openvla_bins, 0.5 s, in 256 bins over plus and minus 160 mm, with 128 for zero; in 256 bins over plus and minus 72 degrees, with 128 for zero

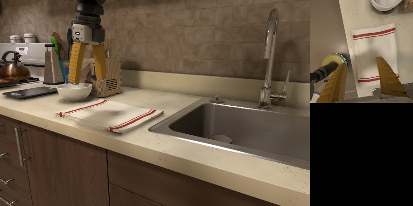R -210 -70 694, -12 94 32, 52 -22 83, 89. Camera 1152, 0 -97 -25

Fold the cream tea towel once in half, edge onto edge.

168 113 112 126 130 126 255
